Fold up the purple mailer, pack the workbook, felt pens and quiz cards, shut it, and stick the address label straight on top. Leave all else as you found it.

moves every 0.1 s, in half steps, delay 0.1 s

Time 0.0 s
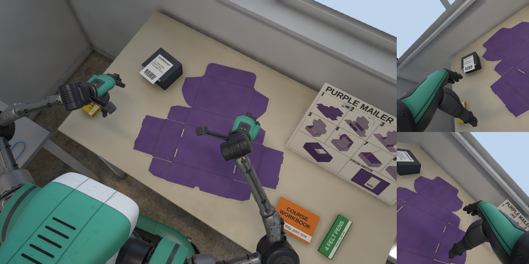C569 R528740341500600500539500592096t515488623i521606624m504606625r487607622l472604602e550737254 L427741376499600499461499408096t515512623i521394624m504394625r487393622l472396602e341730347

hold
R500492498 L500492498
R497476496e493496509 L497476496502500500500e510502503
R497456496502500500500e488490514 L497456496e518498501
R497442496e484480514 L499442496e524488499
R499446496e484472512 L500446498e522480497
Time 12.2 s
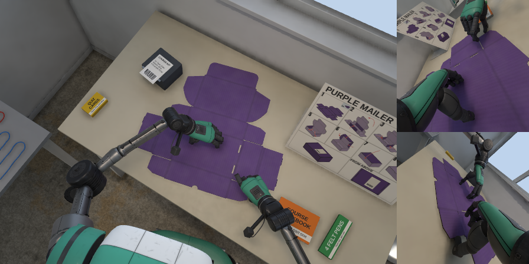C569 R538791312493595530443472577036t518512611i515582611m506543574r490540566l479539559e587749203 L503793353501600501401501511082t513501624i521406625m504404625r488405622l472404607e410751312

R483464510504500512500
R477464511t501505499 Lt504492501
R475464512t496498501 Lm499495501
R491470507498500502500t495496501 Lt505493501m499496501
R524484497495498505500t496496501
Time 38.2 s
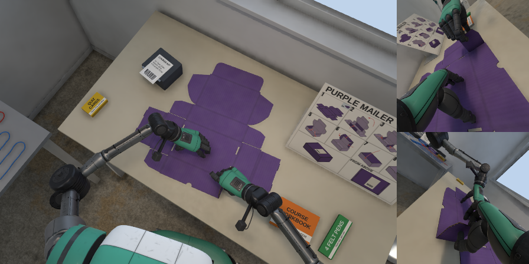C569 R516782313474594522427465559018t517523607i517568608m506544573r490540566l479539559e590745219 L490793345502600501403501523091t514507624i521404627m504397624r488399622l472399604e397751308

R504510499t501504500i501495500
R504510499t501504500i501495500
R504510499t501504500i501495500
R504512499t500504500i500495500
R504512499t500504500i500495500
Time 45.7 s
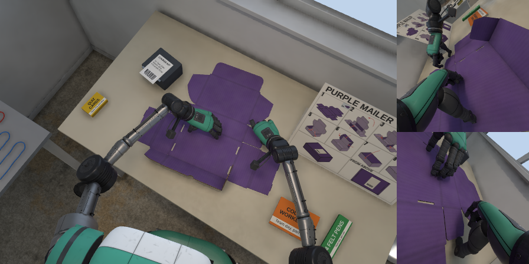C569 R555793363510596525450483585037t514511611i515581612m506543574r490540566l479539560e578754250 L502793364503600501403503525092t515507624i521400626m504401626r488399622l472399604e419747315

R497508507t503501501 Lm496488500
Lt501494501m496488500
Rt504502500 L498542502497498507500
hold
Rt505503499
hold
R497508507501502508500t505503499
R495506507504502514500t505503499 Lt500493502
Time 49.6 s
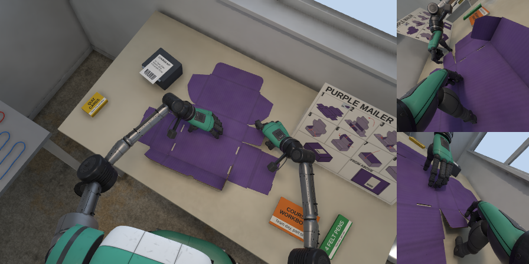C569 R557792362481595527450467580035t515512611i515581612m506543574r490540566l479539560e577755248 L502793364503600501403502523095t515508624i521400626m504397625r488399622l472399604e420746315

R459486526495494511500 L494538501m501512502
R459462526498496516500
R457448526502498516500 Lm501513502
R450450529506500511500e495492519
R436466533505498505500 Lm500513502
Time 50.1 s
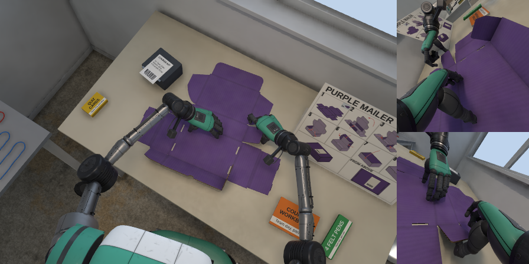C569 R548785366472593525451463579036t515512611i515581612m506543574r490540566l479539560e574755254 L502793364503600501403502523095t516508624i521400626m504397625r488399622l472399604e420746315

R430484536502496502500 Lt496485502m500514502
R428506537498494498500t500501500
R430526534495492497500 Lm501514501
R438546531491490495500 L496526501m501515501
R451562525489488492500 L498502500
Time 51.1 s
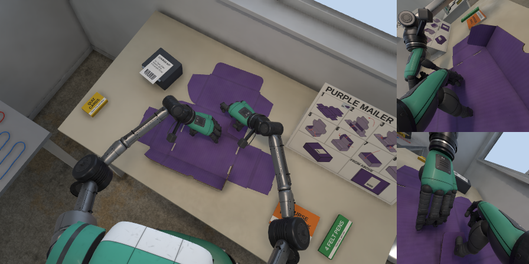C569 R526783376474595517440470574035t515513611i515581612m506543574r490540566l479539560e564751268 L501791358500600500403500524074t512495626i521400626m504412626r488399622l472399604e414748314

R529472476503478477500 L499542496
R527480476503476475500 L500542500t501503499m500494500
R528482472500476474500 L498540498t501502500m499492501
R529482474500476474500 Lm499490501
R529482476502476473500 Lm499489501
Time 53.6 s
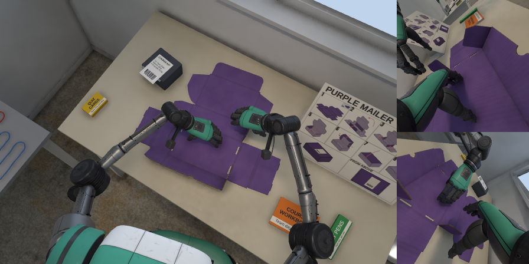C569 R541769360509598519410500544096t516488623i521606624m504606626r488606622l472601604e576740265 L501793355502600501403502524094t515507625i521399625m504397625r488399622l472399604e413750313

R503508504t500504501m500495500r500495500
R503512504t500507501i500495501m500495500r500495500l500496502 Lm500495500
R503514504t500507500i500494500m500494500r500495500l500496502
R501514504t500506500r500495500l500496502 Lm500496501
R501514504t500505500i500496500m500495500r500495500l500495502 Lt502501499
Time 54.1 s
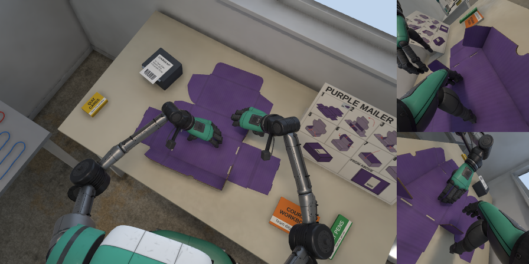C569 R542770360509598519410500544086t515497624i521597626m504599625r488598622l472595607e576740265 L501793355502600501403502524094t515507625i521399625m504397624r488399622l472399604e413750313

R501512506t500506500i500495500m500495500r500495500l500496502 Lm500497501
R501514506t500506500i500495500m500495500r500495500l500496501
R501512506t500506500i500495500m500495500r500495500l500495501 Lt503499500m500498502
R501514504t500505500i500495500m500495500r500495500l500497500
R503512504t500505500i500495500m500495500r500495500l500500499 Lm500499502
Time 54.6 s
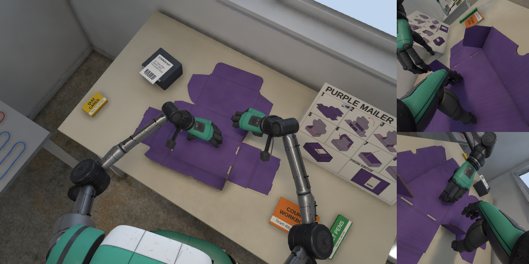C569 R541773360509598519410500544071t515505624i521590625m504591625r488591622l473585610e575741264 L501793355502600501403502524095t515508623i521399625m504397624r488399622l472399604e413750313

R503514504t500505500i500495500m500495500r500495500 Lt502498501
R503512504t500505500i500495500m500495500r500495500l499503498
R501514504t500505500i500495500m500495500r500495500l499503498 Lt502497501m500500502
R501514504t500504500i500495500m500495500r500495500l499504498
R501514504t500504500i500495500m500495500r500495500l499508498
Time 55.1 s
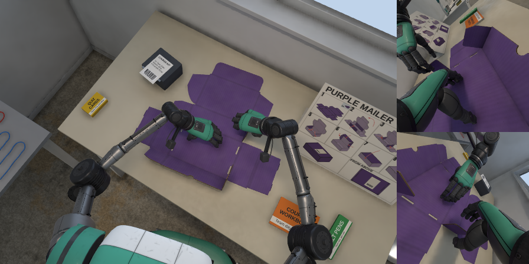C569 R541775360509598519410500544055t515513624i521582625m504583625r488583622l473583611e575742264 L502793355502600501403502524095t515508624i521399625m504397625r488399622l472399604e413750313

R503512506t500504500i500495500m500495500r500495500 Lm500501502
R503512506t500504500i500495500m500495500r500495500 Lt502496501
R501512504t500504500i500495500m500495500r500495500 Lm500502503
R501514504t500504500i500495500m500495500r500495500 Lt502496502
R501514504i500495500m500495500r500495500 Lt502495502
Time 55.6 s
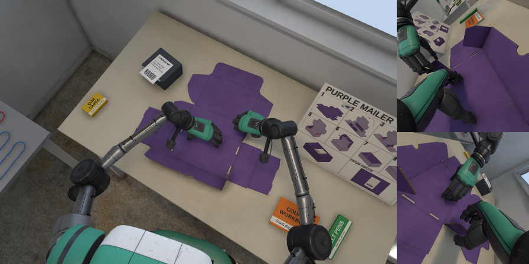C569 R541778360509598519410500544042t515518624i521574625m504576625r488575622l472590609e575743264 L502793355503600501403502524095t515508624i521399625m504398625r488399622l472399604e413750313

R503514506t500503500i500495500m500495500r500495500 Lm500503502
R503512504t500503500i500495500m500495500r500495500
R503512504t500503500i500495500m500495500r500495500
R501512504t500503500i500495500m500495500r500495500 Lm500504502
R501514506t500504500i500495500m500495500r500495500 Lt502495501
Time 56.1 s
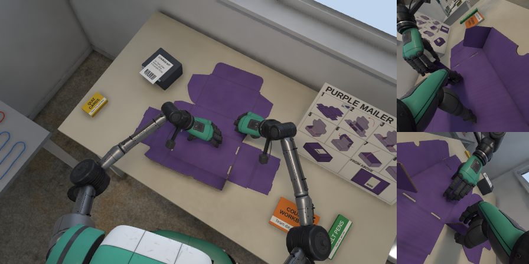C569 R542780360509598519410500544030t515523624i521566625m504568625r488568622l472590609e575744263 L502793355503600501403503524094t515508624i521399625m504398626r488399622l472399604e413751313

R501512504i500495500m500495500r500495500
Rt499504500i500495500m500495500r500495500
Rt499504500i500495500m500495500r500495500 Lt502494501m500505501
Rt500504500i500494500m500495500r500495500
Rt500504500i500494500m500495500r500495500 Lt503493501
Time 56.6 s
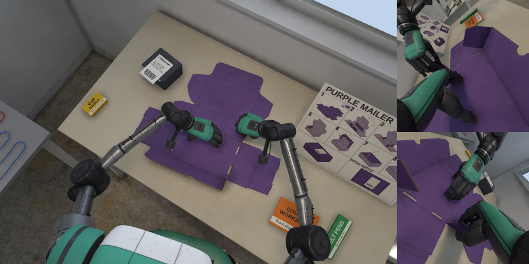C569 R541781360509598519410500544017t515528624i521559626m504560625r488560622l472590609e575745263 L502793355503600501403502524095t515508624i521399625m504398625r488399622l472399604e413750313

Rt500504500i500494500m500495500r500495500 Lm500506501
Rt500504500i500494500m500495500r500495500 Lt503492502m500506502
Rt500504500m500495500r500495500
Rt500504500m500496500 Lt503491502
Rt500504500m500497500 Lm500507503
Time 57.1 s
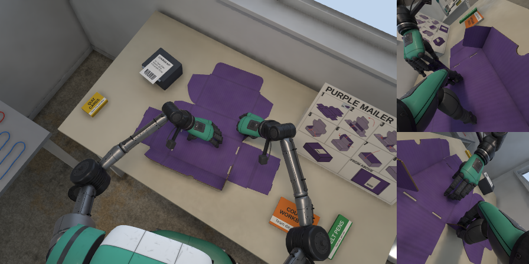C569 R542781360509598519410500544003t515534624i521551626m504553625r488552622l472590609e575745263 L502793355502600501403502524095t515509624i521399625m504398624r488399622l472399604e413750313

R495502493502498500500t500504498i500495498m500499499r500497500 Lt502490502
R484498472504496497500t501514495i499489496m500496498r500496500 Lm500508503
R475500455506494497500t503524489i499484493m500494496l500499500
R472508447508492497500t505528487i498483492m500493496r500496498 Lt502490502
R472522445506492497500t507528488m501494497r501495497l500499500 Lt502489502m499509502
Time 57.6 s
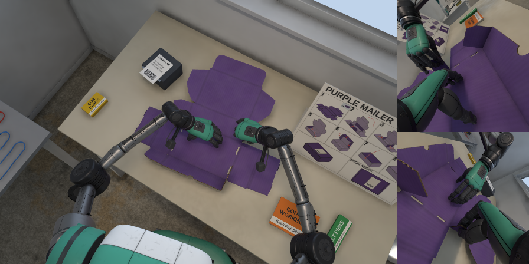C569 R538781354510597523409500541000t512536623i518549625m504550624r488549622l472589609e577746258 L502793355503600501403502524095t515509624i521399625m505398625r488399622l472399604e413750313

R472538447506492497500l500498501
R476556457504494497500r501497499l500497501 Lt502488503
R484570470502494500500t509528488i497485493m500496499r500498499l500498501 Lm497510503
R491566483498496500500l501500500
R499546494 Lt503488503
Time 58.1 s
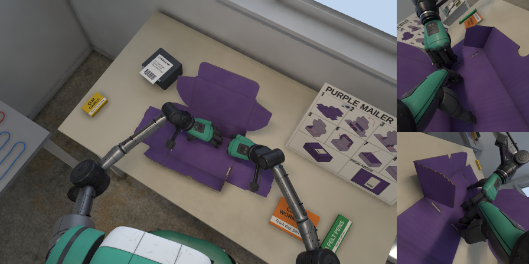C569 R533788344511594531407499536000t513537623i522549625m504549624r488549621l472587610e581750247 L501793355503600501403502525095t514508624i521399625m505398625r488399622l472399604e413750313

R503526504i497483492m500495497r501496498l501501500 Lt504488502m498511502
L495540505t504488502
Lm498512502
hold
R505524505t508526488i497482492m501495498r500497499 Lm498512502
R505530503 Lt505487503
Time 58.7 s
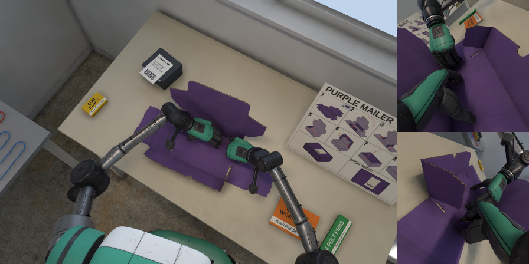C569 R532791343511594531406500535000t514537623i522549625m503549624r488549621l472588610e581751246 L501793355503600501403502525095t514508624i521399625m504398625r488399622l472399604e413750313

R505532503 Lm498513502
R505534503t504527488i497484492m501495497
R507536503
R507538503
Lm498514501
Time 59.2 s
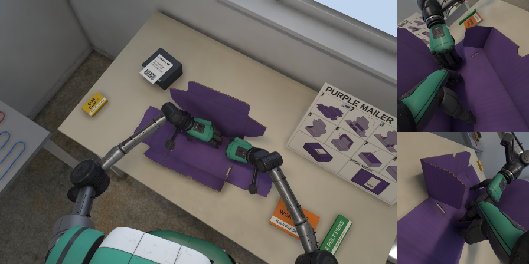C569 R532791343511594532406499535000t514536623i522548625m505549624r487548621l472587610e581751246 L501793354503600501403502525094t514508624i521399625m504398625r488399622l472399604e413750313

Lt506487502
hold
Lm499514502
hold
R507540503 L492514503t507488503i500499500m499513502r500498500l500499500
L490470497e483482509
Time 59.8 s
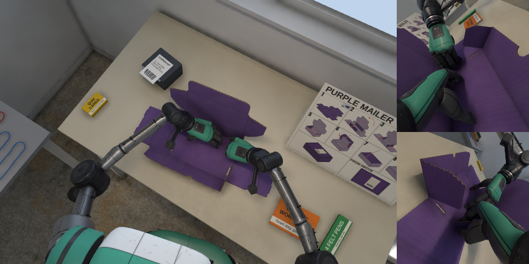C569 R532791343511594532407499536000t514536623i522548625m505549623r487548621l472587610e581752246 L501793354503600501403502525095t514508624i521399625m504398625r488399622l472399604e413750313

L490438487498494502500i500499501m500512502
L493424479499486494500t499503500m501497500
R508538501 L489448465499478490500t496509498m501490499
L487470455498470486500t495510497m501489498
L488480445499466482500t497507498
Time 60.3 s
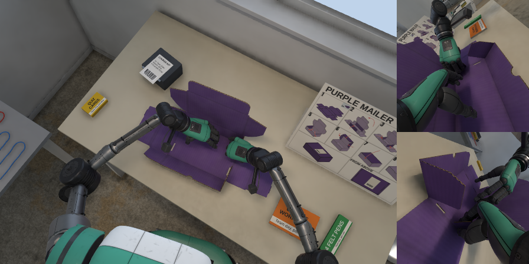C569 R532791343511594532407499536000t514536624i522548625m505548623r488548621l472587610e581751246 L499780349504600501401504516085t518502626i521398625m503405627r488397622l472400605e404748312

L489482435499464480500
L487480427499464480500
L489484421499464482500
L491488426499466482500
L495496438499466482500
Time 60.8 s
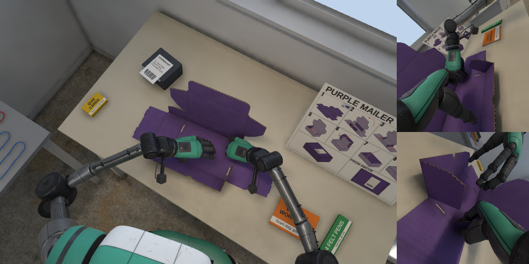C569 R532791343511594531407499535000t514536624i522548625m505548623r488548621l472587610e581751246 L495774331520598506403520485095t515509624i521398625m504399625r488397622l472400605e386753302

L498520460498472484500
L502554486499482490500
L508558515499490496500
L516524540500490500500
L522490555498486500500
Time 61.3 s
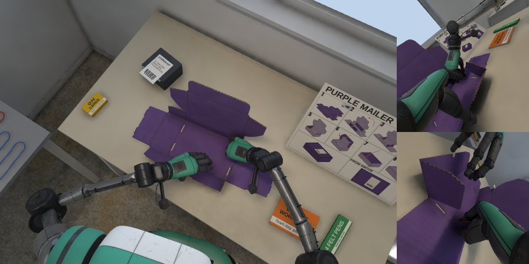C569 R532791343511594532407499536000t514536624i522548625m505548623r488548621l472587610e581751246 L495780323529595512411531466095t515509624i521398625m504399625r488397622l472400605e379758291

L525478563498482500500t499499500
L526482565500480500500
L526488567500480500500t497496501
L520494556500484500500
L513498533t496495501
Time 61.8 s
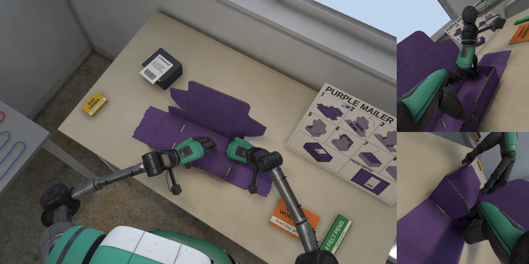C569 R532791343511594532407499536000t514536624i522548625m505548623r488548621l472587610e581751246 L500776336527595515418531453096t517511623i521398625m504399625r488397622l472400605e389761296

hold
Lt496493502
Lt496492502
R508538501496500499500 Lt496491502
R506538499505502493500 Lt496491502
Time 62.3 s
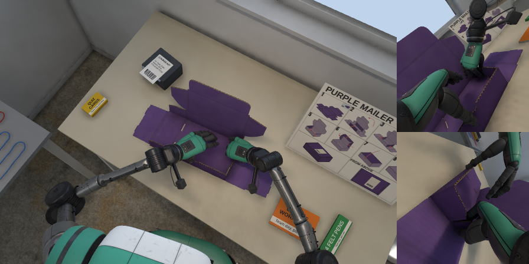C569 R532791344511594532407499536000t514536624i522548625m505548623r488548621l472587610e581751246 L501776340527595516419531450096t516512623i521398625m504399625r488397622l472400605e391761297

R506540497516504486500 Lt497491502
R505542495522506483500 Lt498491502
R506542497524506482500
R508540497524506482500 Lt499491502
R508540497524506482500 Lt499491502
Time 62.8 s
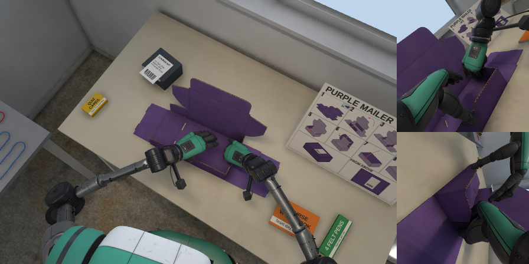C569 R532791343520587546408500539000t513535624i522547625m505548623r488548621l472587610e583752241 L501776340527595516419531450096t513510624i521398625m504399625r488397622l472400605e391761297

R508540497524506482500 Lt500491502
R508540497524506482500 Lt500491502
R506536499514504488500 Lt500491502
hold
Lt501491502
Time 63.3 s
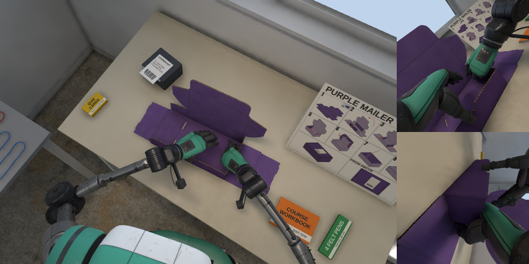C569 R532791343532572562410502544000t513534624i521546624m505548623r488548621l472587610e582756234 L501776340526595516419531450095t513509624i521398625m504399625r488397622l472400605e391761297

hold
hold
L462510514498508502500t501492501
L421516526499518506500t502493501
L395526539497526510500t500497500
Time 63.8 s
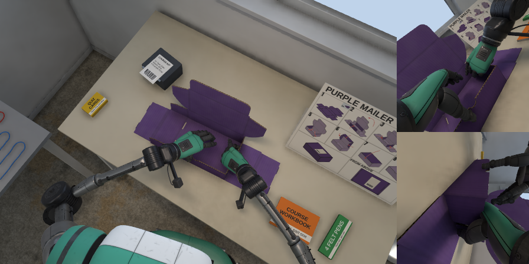C569 R532791343532572561410502544000t513534624i521546624m505548623r488548621l472587610e582756234 L496777341526596515417530452090t516503625i521398625m504399625r488397622l472400605e389760297

L395530543494534513500t499502500
R508532501499500496500 L396532549492536513500t499506499
R508534501 L406530550494538513500
L445522552495534509500t500504499
L490514554497530505500t500502500
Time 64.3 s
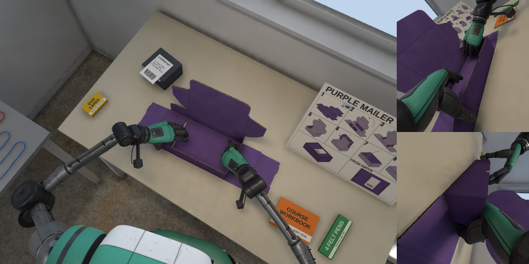C569 R532791343532572562410502544000t513534624i521546624m505548623r488548621l472587610e582756234 L471784351518598505404519478093t515507624i521398625m504399625r488397622l472400605e373747295

L531508550498532498500
L552506539499536496500
L566504521499540494500
L569502504497538494500
L571502486492532497500
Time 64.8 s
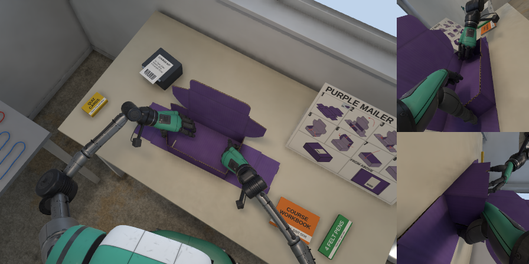C569 R532791343532572561410502544000t513534624i521546624m505548623r488548621l472587610e582756234 L480785359522598497403522507096t516509624i521398625m504399625r488397622l472400605e388750305

L569502474486522504500t498498500
L563504463484506512500
L554506456482492519500
L537510446483482523500e503494504
L520508445485478524500t501499501
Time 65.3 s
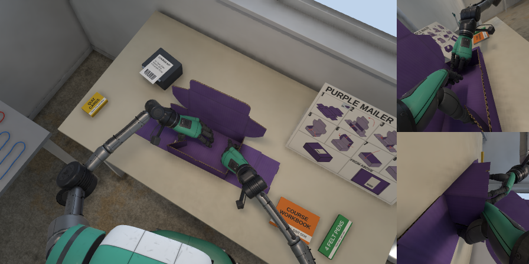C569 R532791343532572561410502544000t513534624i521546624m505548623r488548621l472587610e582756234 L495785350514598483402516513095t513508624i521398625m504399625r488397622l472400605e403751311

L507506463490484518500
L503500492497494505500
L502476528503508492500t502499500
L500448555507516481500t503500500
L493420562511520478500t503501500
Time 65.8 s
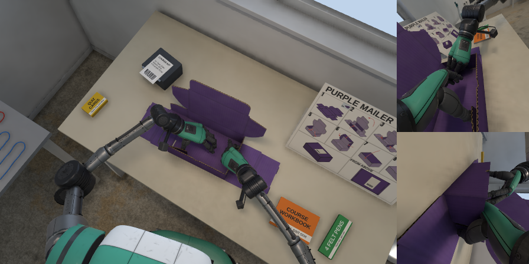C569 R532791343532572561410502544000t513534624i521546624m505548623r488548621l472587610e582756234 L496782346509598481401511508093t514507624i521398625m504399625r488397622l472400605e402749311

L485414549512516482500t502501500
L490440528506508489500t500501500
L496478513
L501502506500500500500
hold
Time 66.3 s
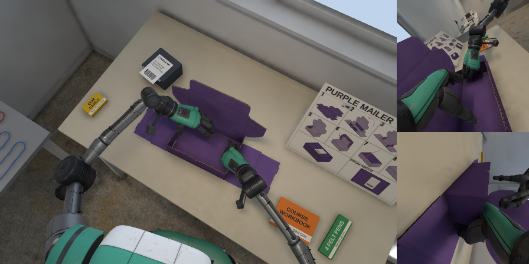C569 R532791343532572562410502544000t513534624i521546624m505548623r488548621l472587610e582756234 L494768354519597486404521518095t515509624i521398625m504399625r488397622l472400605e403745314

hold
hold
hold
L503506506
L503506508
hold
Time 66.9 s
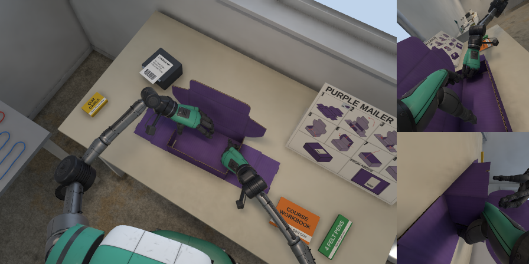C569 R532791343532572562410502544000t513534624i521546624m505548623r488548621l472587610e582756234 L494768354518597486404521518095t515509624i521398625m504399625r488397622l472400605e403745314

hold
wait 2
R506534501499500496500 B500501499
R508534501499498496500 L502504502 B500503496
L502504502498498500500 B501506493
R508534501499496496500 L500502502498496500500 B501508491
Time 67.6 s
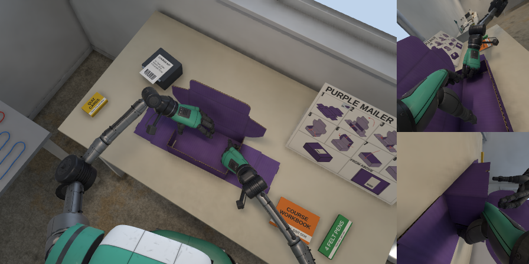C569 R532791343531572562410502543000t513535624i521546624m505548623r487548621l472587610e582755234 L495769354518597486404521518095t515509624i521398625m504399625r488397622l472400605e403745314

R508534503499496496500 L498502502500494500500 B501510489
R508534503499496496500 L500502500500494500500 B501512487
R508534503499496496500 L500502498500494500500 B502514486
R508534503499494496500 L500502498498494500500 B502515484
R508534503499492496500 L500504498498494500500 B502515483
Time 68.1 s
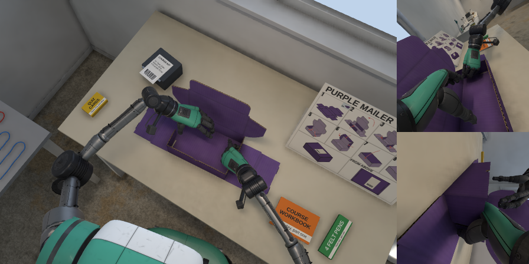C569 R532791343532572561410502544000t513534624i521546624m505548623r488548621l472587610e578754232 L494769355518597486404521518095t515509624i521398625m504399625r488397622l472400605e400745318

R508534503499492496500 L500504498500494500500 B502516482
R508534503499494496500 L499502496500492500500 B502517482
R508534503499494496500 L499502496500492500500 B502517481
R508534503499494496500 L500502498500494500500 B502517481
R508534503500494498500 L502504498500494500500 B502516482
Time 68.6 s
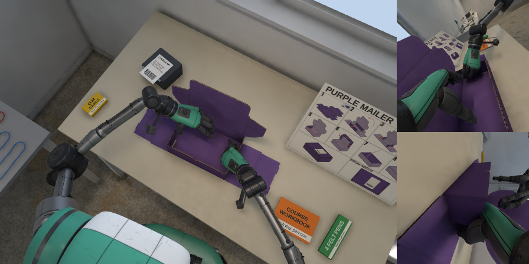C569 R532791343532572561410503544000t513534624i521546624m505548623r488548621l472587610e572752229 L494769355519597486404521518095t515509624i521398625m504399625r488397622l472400605e395746325

R510534501500494498500 L502502498498494500500 B502515483
R508534501499494496500 L500502498498494500500 B502514485
R510534501499494496500 L502502498500494500500 B502513486
R510534501499496496500 L500504498 B502511488
R508534501499496496500 L502502500500496500500 B501509490
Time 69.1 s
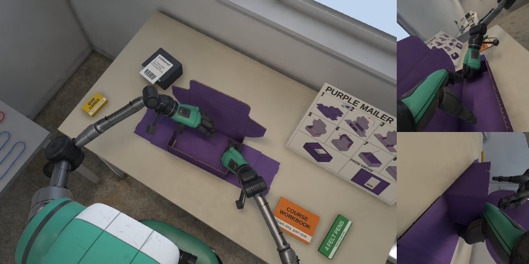C569 R532791343532572561410503544000t513534624i521546624m505548623r487548621l472587610e566750226 L494769355519597486404521518095t515509624i521398625m504399625r488397622l472400605e391747332

L504502501 B501507492
R510534501500498498500 B500505494
hold
R510534499 L502502502
hold
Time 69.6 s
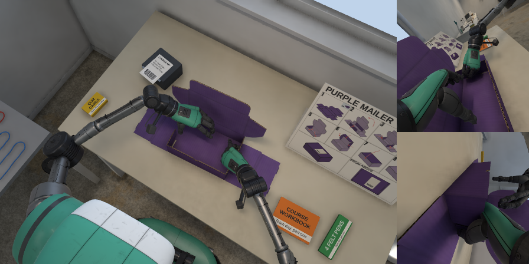C569 R532791343532572562410502544000t513535624i521546624m505548623r487548621l472587610e564750226 L494769355519597486404521519095t515509624i521398625m504399625r488397622l472400605e391747334

hold
hold
L458504516498500500500t500496500i500503500m500504500r500503500l500503502
L413504529498500498500t500491500i500509500m500510500r500509500l500508504
L389496540499496496500t500488500i500511500m500513500r500512500l500510504
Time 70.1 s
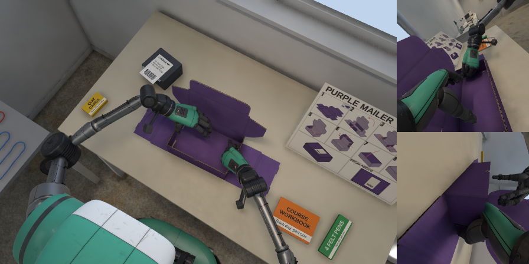C569 R532791343532572562410502544000t513535624i521546624m505548623r487548621l472587610e564750226 L489769356519597485404521519091t515506625i521400626m504401625r488399622l472401605e388747334

L391486546505494493500t500489500i500510500m500512501r500512500l500509503
L401478557511490492500t500488500i500511500m500512500r500512500l500510501
L411476567513486492500t500488500i500511500m500512500r500512500l500512501
L425486584513482492500t500489500i500510500m500512500r500512500l500512500e449474483
L439506594509482495500t500490500i500511500m500512500r500512500l500512500
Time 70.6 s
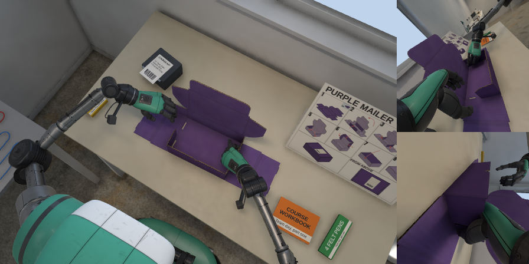C569 R532791343532572562410502544000t513535624i521546624m505548623r487548621l472587610e564750226 L464764369526596495404527512053t515488625i521418626m504421625r488419622l472419609e367743327

L460534599508486497500t500490500i500512500m500512500r500512500l500511500
L482556598506490499500t500490500i500513500m500513500r500512500l500512500
L509574590507496503500t500490500i500512500m500505500r500510500l500505500
L532584578507500505500t500490500i500507500m500505500r500505500l501505500
L552588567509502505500t500497499i500503499r500503500
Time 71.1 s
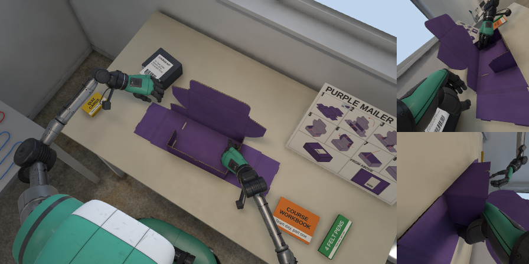C569 R532791343532572562410502544000t513535624i521546624m505548623r487548621l472587610e564750226 L457776392528596503404528506022t515473625i521436626m504436626r488437622l472435609e371744328

L562582554511504505500t501489497i500507498m500506499
L567556515t500498500i500501500m500501500
L561528475506500501500t500493498i500504499m500502499
L528508439506496501500t499504501i500498500m500498500e452514477
L495502420506494501500t499502501i500498500
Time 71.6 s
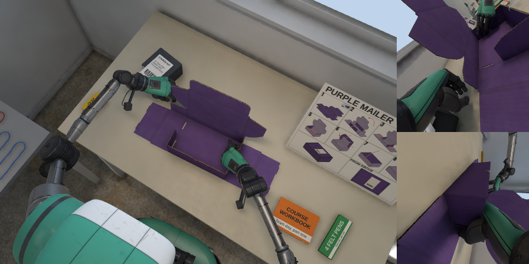C569 R532791343532572562410502544000t513535624i521546624m505548623r487548621l472587610e564750226 L470789397527596508404526509008t516464623i521442625m504440625r488438622l473437609e387749332

L486500415507494503500
L498504417509494505500
L518506427510496511500i501499501
L531508435510502513500
L539508446512514512500
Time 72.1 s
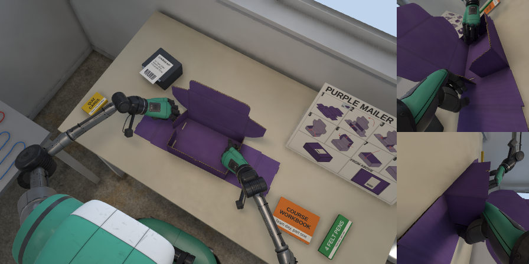C569 R532791343532572562410502544000t513535624i521546624m505548623r487548621l472587610e564750226 L470789377521596517402520506014t515467624i521439625m504439625r488438622l473437609e369749324

L536506456512524510500
L528504468511532506500i500501500
L521504479512538502500
L525504490511538494500
L535502501508534487500
